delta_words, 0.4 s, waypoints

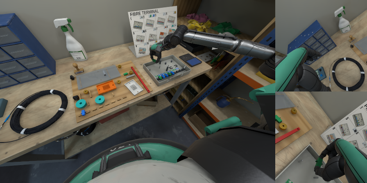R 118 374 517, 8 99 10, -64 -3 77, 10, tips 15 29 124, 15 64 125, 6 45 63, -10 43 56, -22 41 51. L -463 64 133, 1 100 0, 45 0 -89, 96, tips 15 12 123, 21 -106 124, 4 -106 125, -13 -107 122, -28 -104 102. Base. Head -18 52. Camera 1365, 1 82 57, 100 -2 0

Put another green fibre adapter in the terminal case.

R right 135 down 14 near 32 tipaway 3 cw 11 tipright 4 close 10t501515496i502486496m500499500r500499500l500500500 L right 0 tipaway 0 B500500500
